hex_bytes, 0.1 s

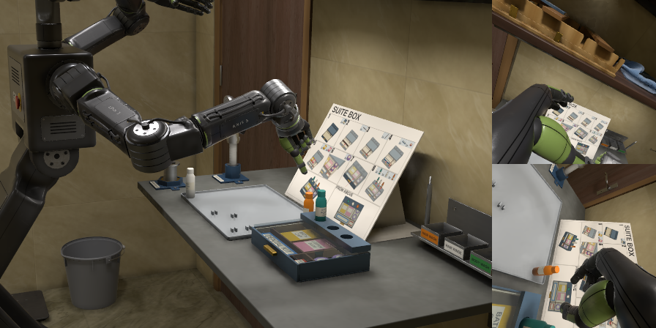R 139 417 1584, 44 90 4, -4 -2 100, 19, tips 15 23 124, 15 70 125, 6 44 72, -10 40 63, -22 39 57. L -138 49 1838, 65 39 -65, -71 2 -70, 96, tips 15 12 123, 21 -106 124, 4 -106 125, -13 -107 122, -28 -104 102. Camera 598, 0 25 97, 100 -2 0

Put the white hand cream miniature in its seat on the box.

89D8F67967B8802759CDF8008008008008008008008008008008008008067FE80C800800800800800800000800800800800800800800800800800800800800800800
